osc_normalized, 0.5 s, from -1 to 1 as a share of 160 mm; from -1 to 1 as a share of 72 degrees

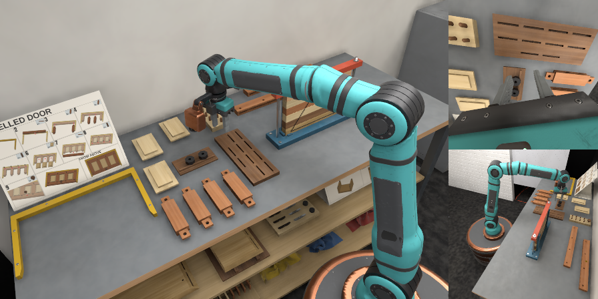R 664 328 142, 0 -1 -100, -88 -47 1, 44. Base. Camera -309 616 915, 72 -22 -66, -35 -93 -8

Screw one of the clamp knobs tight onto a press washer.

[0.033, 0.349, -0.431, 0.000, -0.002, 0.059, 0.21, 0.000, 0.000, 0.000]
